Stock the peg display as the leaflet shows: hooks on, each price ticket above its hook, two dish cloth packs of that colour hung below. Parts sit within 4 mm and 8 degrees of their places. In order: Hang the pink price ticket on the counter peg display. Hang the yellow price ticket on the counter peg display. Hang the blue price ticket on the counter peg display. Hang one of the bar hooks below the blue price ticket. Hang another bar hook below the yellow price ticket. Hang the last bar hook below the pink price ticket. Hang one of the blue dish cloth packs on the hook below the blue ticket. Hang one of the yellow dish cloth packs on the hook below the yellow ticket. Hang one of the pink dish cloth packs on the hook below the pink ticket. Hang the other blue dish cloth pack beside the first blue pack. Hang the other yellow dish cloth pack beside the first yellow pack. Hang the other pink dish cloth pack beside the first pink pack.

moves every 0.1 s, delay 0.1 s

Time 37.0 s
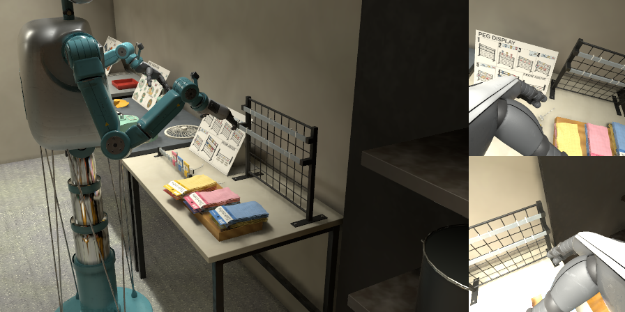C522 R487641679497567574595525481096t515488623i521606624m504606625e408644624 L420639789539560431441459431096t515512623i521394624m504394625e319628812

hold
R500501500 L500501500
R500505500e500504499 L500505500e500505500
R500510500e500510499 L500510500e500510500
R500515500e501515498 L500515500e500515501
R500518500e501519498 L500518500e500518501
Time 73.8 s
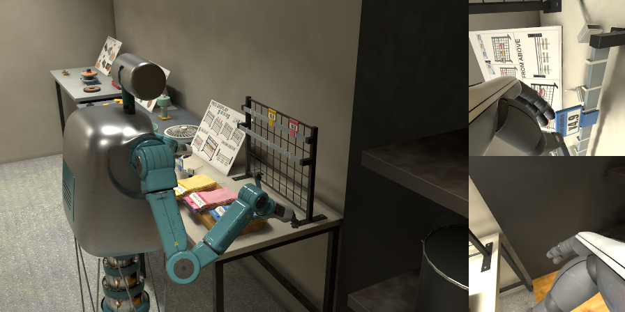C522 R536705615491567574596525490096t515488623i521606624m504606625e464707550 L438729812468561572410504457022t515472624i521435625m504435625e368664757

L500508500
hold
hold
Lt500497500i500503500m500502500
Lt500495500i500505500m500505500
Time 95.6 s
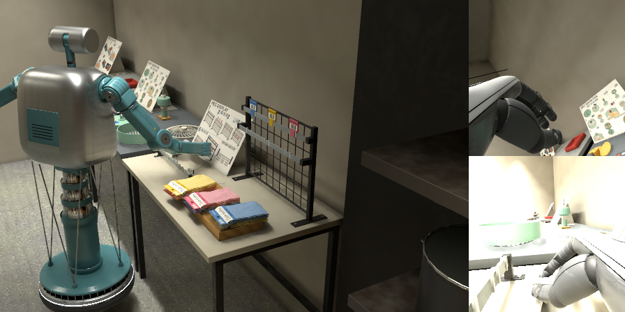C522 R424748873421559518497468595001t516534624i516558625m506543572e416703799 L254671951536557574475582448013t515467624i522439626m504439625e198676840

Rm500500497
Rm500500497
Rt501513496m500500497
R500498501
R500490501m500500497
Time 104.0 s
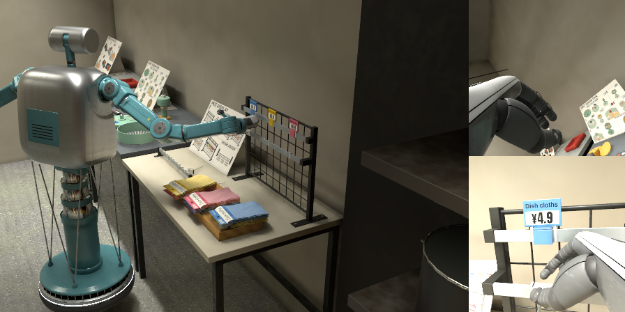C522 R517682781499559580590466527010t515529625i515562625m506545563e428675746 L254671951536557574474582448013t515467624i522439626m504439625e198676840

R466491481503499494500i500501500m500499507e470519484
R461498476501498497500m500500504
R460506474499497499500m500501504
R461515473497495499500m500500502
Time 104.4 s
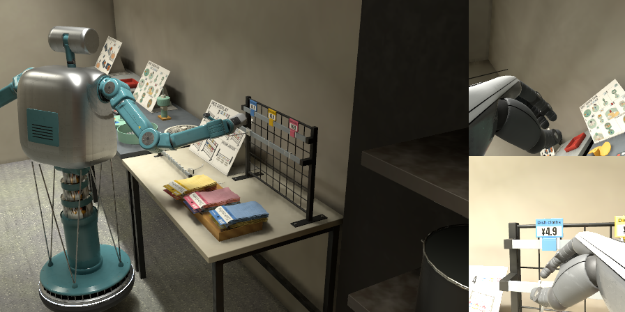C522 R504678773505555583586455525009t515530625i515564626m506543570e416684741 L254671951536557574475582448013t515467624i522439626m504439625e198677840

R462522473495493500500m500500502
R463529478493491500500m500500502
R464533485491488500500m500500502
R469535494489486500500m500500502
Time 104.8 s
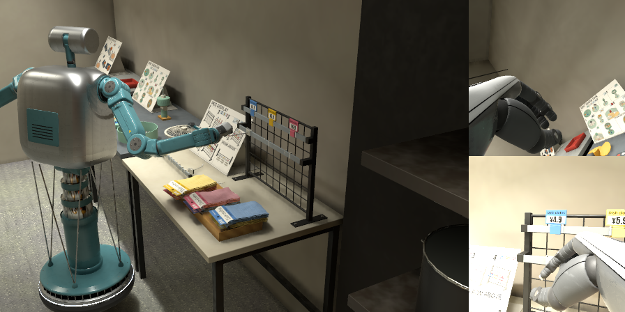C522 R488687763499561579582456535009t515530625i515564626m506543572e405688736 L254671951536557574475582449013t515467624i522439626m504439625e198677840

R474536502488486500500
R480535510488486500500
R485534515488485500500
R489532519487485499500
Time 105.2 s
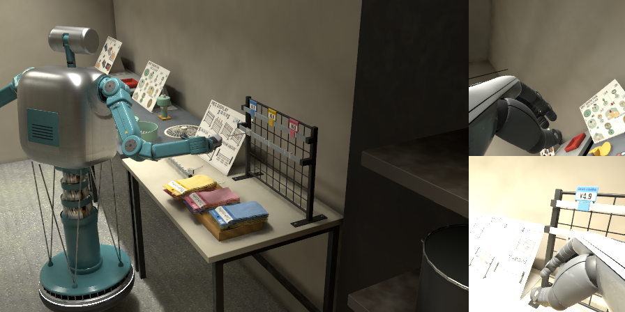C522 R476702762485573567573463557009t515530625i515564626m506543574e401689735 L254671951536557574474582448013t515467624i522439626m504439625e198677840

R492531523487486499500
R494531525488486499500
R495529525489487499500
R497518516493492500500
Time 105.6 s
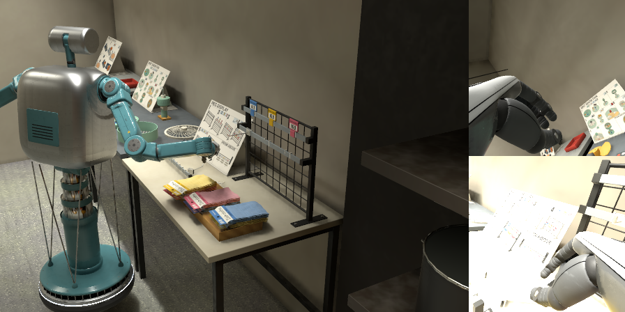C522 R471716771474584548558474577009t515530625i515564626m506543574e403690737 L254671951536557574475582448013t515467624i522439626m504439625e198677840

R499506506497497500500
R500500500
hold
hold
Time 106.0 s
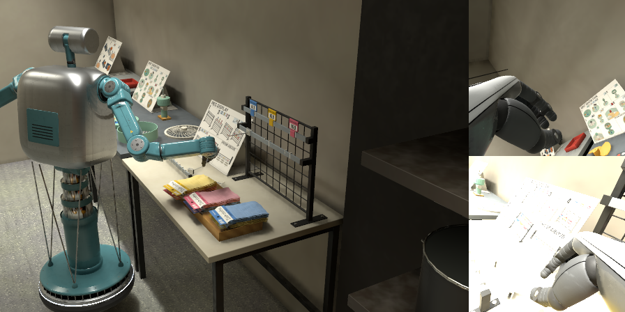C522 R470721774471587540552479583009t515530625i515564626m506543574e405690738 L254671951536557574475582448013t515467624i522439626m504439625e198677840

Rt500499500i500502500
Rt500490502i499512502
Rt500476502i499527502
Rt500465499i500535499
Rt500467496i501529496
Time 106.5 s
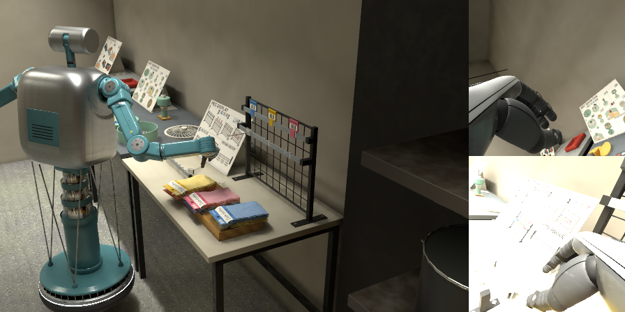C522 R470721774471587540552479583033t515515627i514583628m506543574e405690738 L254671951536557574475582448013t515467624i522439626m504439625e198677840

Ri501517496
hold
hold
Rt500499500
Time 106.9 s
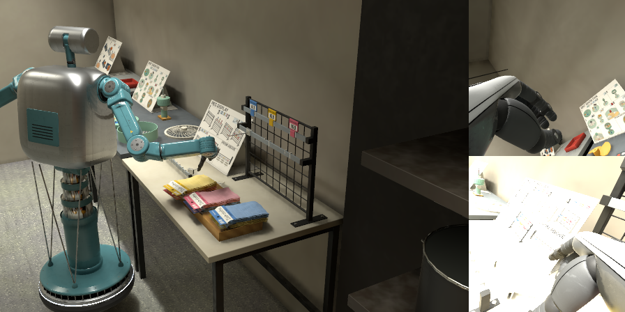C522 R470721774471587540552479583071t515488623i515605624m506543574e405690738 L254671951536557574474582448013t515467624i522439626m504439625e198677840

hold
R499503505498498500500t500511502i500496502
R496512516494493500500t500516502i500490502
R496520526490489499500t500516498i500489501
R500525531489487499500t500511494i500487497
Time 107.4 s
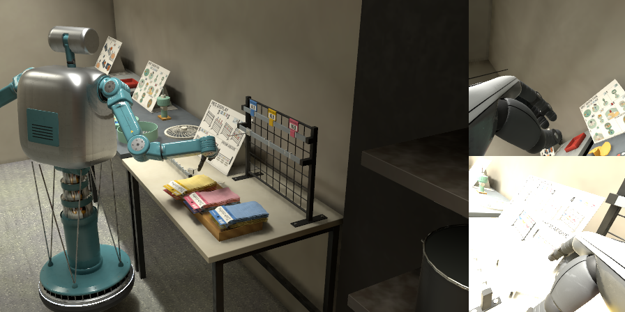C522 R470723777469588536549482585061t515496624i515601625m506543574e405690739 L254671951536557574475582449013t515467624i522439626m504439625e198677840

R503527531489487499500t500510487i500489492
R505530529490488499500t501510485i500488485
R505532525492491499500t501510488i501489485
R503534515495495499500t501512493i501490490
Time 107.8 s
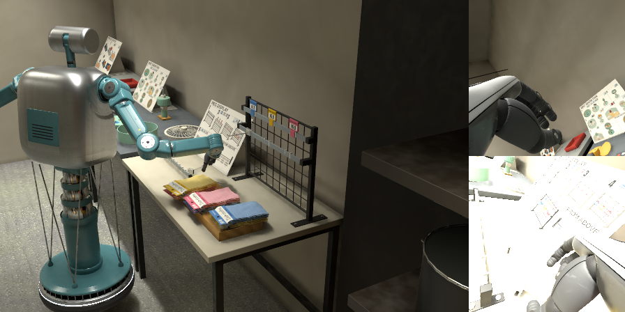C522 R470735789465593515532496595037t516512613i516584618m506543574e413690745 L254671951536557574475582448013t515467624i522439626m504439625e198677840

R501530506498498499500t501510497i501490496
R500517501t501511499i501490499
R500505500t501506500i501494500
Rt500499499i500498499m500500499
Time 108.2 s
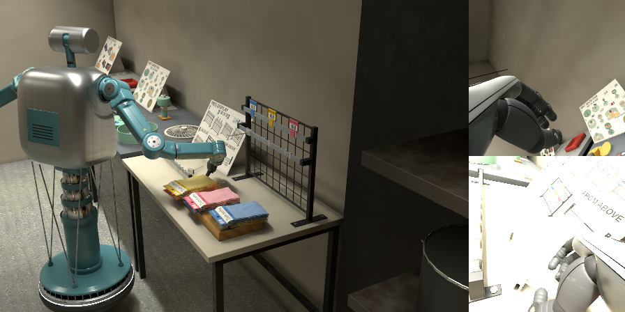C522 R471746793465593509527501596018t517524607i517571608m506543574e416692750 L254671951536557574475582448013t515467624i522439626m504439625e198677840

Rt499495500i500497500m499500500
Rt500499500i500495500
Rt500502500m500500501
Rt501504500
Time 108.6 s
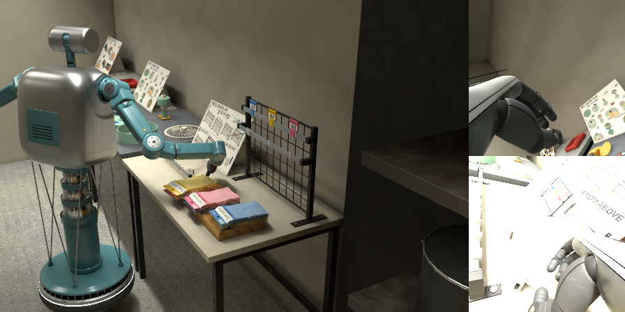C522 R471746793466593509527500596016t517524606i517566608m506543574e416692750 L254671951536557574475582448013t515467624i522439626m504439625e198677840

Rt501505500i500499500
R500501500t500501499i500498499
R498506502500499500500t500501500i500499500
R495511503501498501500
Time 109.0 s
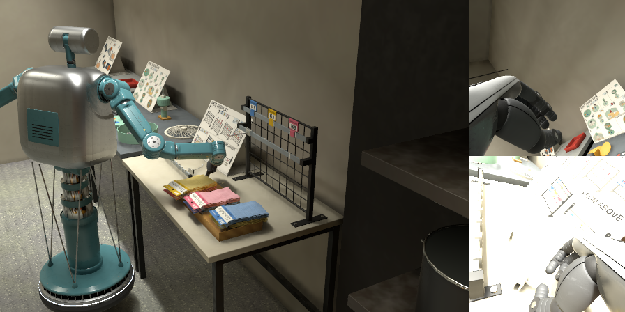C522 R471746793466593509527500596010t517529606i518564608m506543574e416692750 L254671951536557574474582448013t515467624i522439626m504439625e198677840

R494512503t500502499i500497499m500500498
R494511502t501500500i500500499m500501500
R496510501t500502500i500501500m499500500
R497509501m500500501
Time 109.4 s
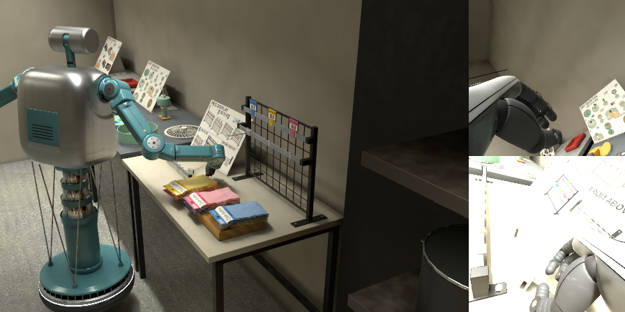C522 R469751794464593510525500597008t517529606i518562607m506543573e415694751 L254671951536557574474582448013t515467624i522439626m504439625e198677840

R498506501
hold
hold
Rt500502500i500497500
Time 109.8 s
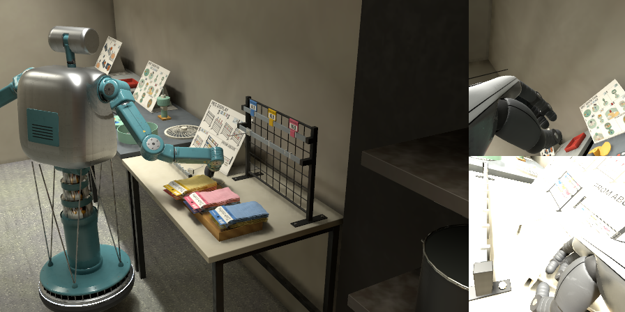C522 R468753794465593510525500597008t517531606i518564608m506544574e414694752 L254671951536557574475582448013t515467624i522439626m504439625e198677840

Rt500505500i500495500
R500501500
Ri500495500
Ri500495500
Rt500501500i500495500
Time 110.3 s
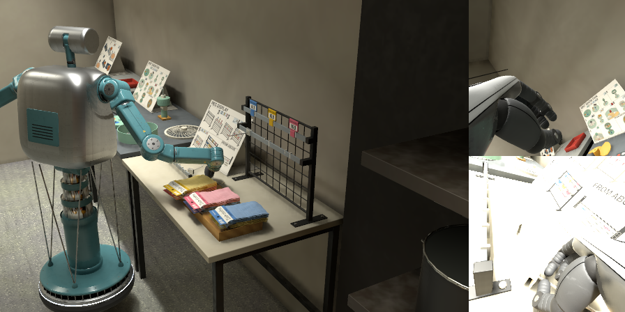C522 R468754794465593510525500597000t517536606i518558608m506543574e415694752 L254671951536557574475582448013t515467624i522439626m504439625e198677840

Rt500501500i500495500
Rt500502500i501495500
Rt500503500
Rt500503500
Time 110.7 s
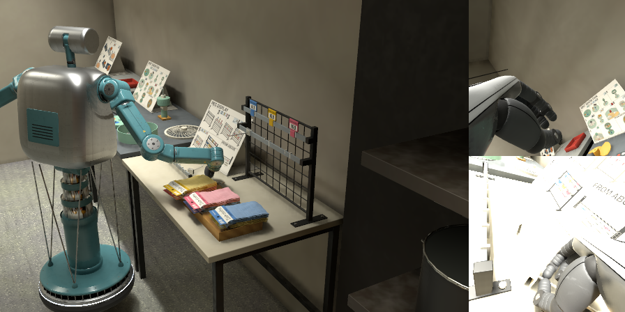C522 R468754794465593510525500597000t517537606i519553608m506543574e415694752 L254671951536557574475582448013t515467624i522439626m504439625e198677840

Rt500500499i500499499
Rt500502498i500496497m500500497
Rt501502498
Rt501504498i501496498m500500497
Rm500500497
Rt500503499m500500497
Rt500502499i500498499m500500497
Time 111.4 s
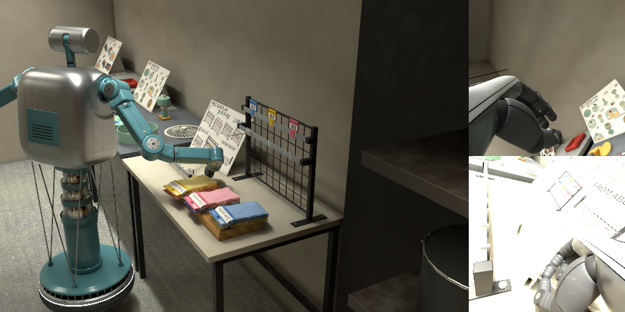C522 R468754794465593510525500597000t518537606i519551608m507544570e415694752 L254671951536557574475582448013t515467624i522439626m504439625e198677840

Rm500500497
R500496500m500500499
R500489500
R500476500e499492489
